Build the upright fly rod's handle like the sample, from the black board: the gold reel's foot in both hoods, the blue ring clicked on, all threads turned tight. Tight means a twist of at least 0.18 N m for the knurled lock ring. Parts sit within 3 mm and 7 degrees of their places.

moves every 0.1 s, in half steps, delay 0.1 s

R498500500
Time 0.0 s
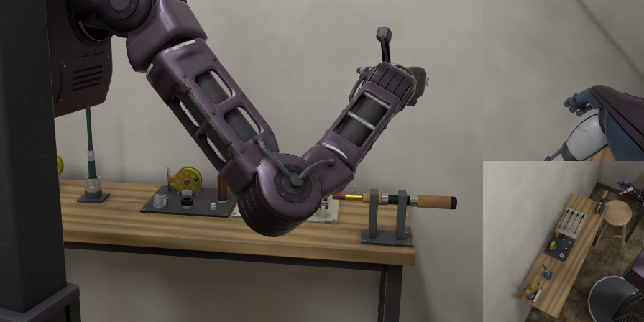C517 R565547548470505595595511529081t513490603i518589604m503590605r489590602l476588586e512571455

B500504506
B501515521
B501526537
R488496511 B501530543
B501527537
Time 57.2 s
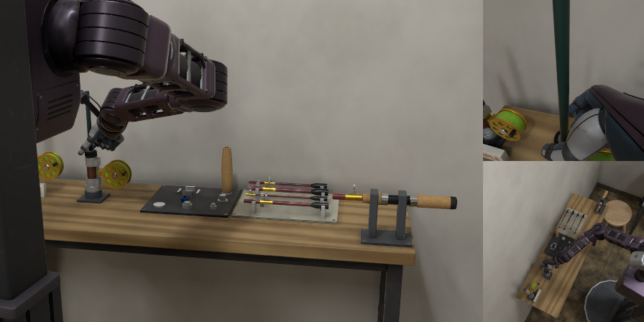C517 R412606633436575516525501597023t516515605i513563605m506536562r492534555l482533550e483556560

Rt496500500
hold
hold
R498500482
R501500469e520504489
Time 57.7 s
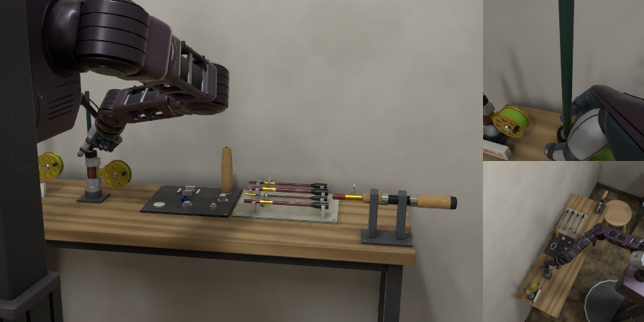C517 R412606632436575516525500597021t513516605i513563605m506536562r492534555l482533550e484557560

R509500475
R518500490
R522500489i499494500
R520498481i499492499
R511498475i499490499
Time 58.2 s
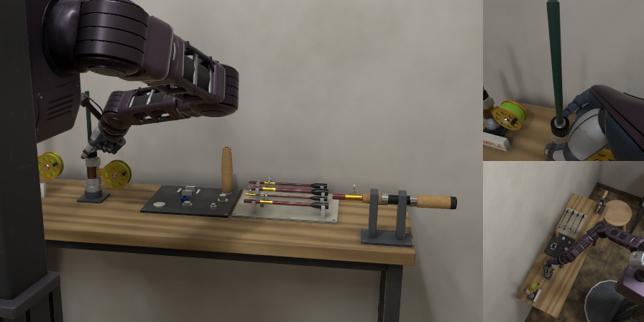C517 R415606628436575516525500597025t513516605i513570606m506536562r492534555l482533550e488557557

R504500474i500488499
R510500481i501488499
R524500499i502488499
R529502538i502494499e500476510
R525502572i501503500e474466531
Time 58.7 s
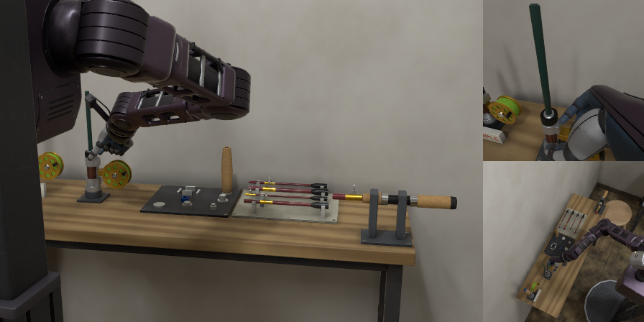C517 R420606625436575516525500597019t513516605i513558605m506536562r492534555l482533550e493558554

R501498567i500505501
R479498542i499505501
R473498508
R478498486
R474500483
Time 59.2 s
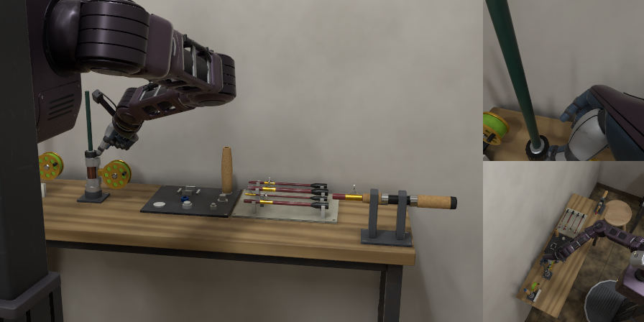C517 R420606636436575516525501597020t508517604i512563605m506536562r492534555l482533550e487553560

R469500489t506498501
R467500499t507498501
R466500504t509500501
R470500495t510504500
R477498479t508508500
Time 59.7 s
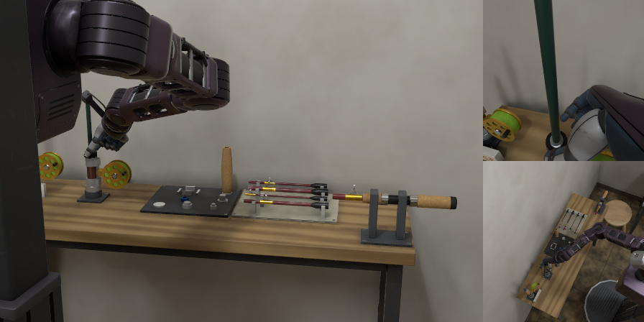C517 R414606634436575516525501597027t512510605i512563605m506536562r492534555l482533550e484555560

R488500464t501504500
R497500462t497501500e520508487
R509498475
R516500488t497499500
R520500489i500494500
